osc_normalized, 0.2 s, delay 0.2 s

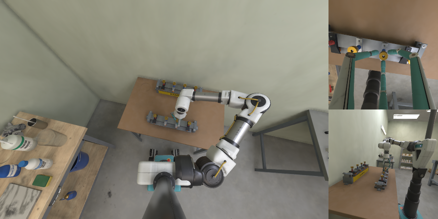R 378 -107 104, 0 0 -100, -53 -85 0, 32, tips 0 -22 200, 20 11 200, -20 11 199. Base. Camera 57 -6 1031, 41 1 -91, 2 -100 0

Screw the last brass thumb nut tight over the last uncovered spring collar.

[0.002, -0.006, -0.001, 0.001, 0.000, 0.706, 0.63, 0.000, 0.000, 0.000, 0.000, 0.000, 0.000, 0.000, 0.000, 0.000, 0.000, 0.000, 0.000]
